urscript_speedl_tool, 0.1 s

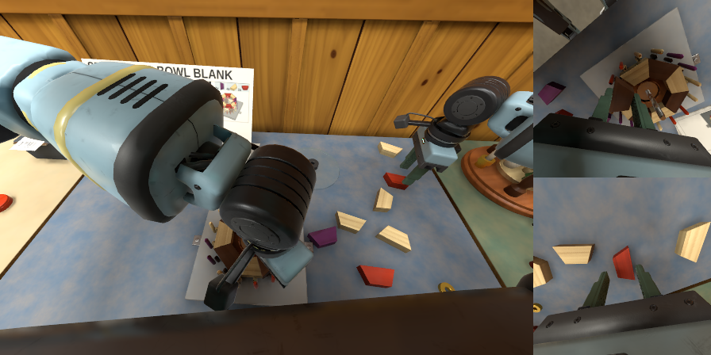R 377 399 320, 0 100 1, 30 0 95, 47. L 4 355 93, 0 100 1, -65 -1 76, 33. Base. Head -4 53. Camera 456, 0 80 61, 100 0 0

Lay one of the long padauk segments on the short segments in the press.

speedl(in_tool([0.000, -0.001, 0.046, 0.00, 0.00, 0.00]), a=5) # right
rq_move(146) # right
speedl(in_tool([-0.011, 0.005, 0.015, 0.03, 0.03, -0.04]), a=5) # left
rq_move(253) # left
set_base([0.000, 0.000, 0.00])
set_head([0.00, 0.00])
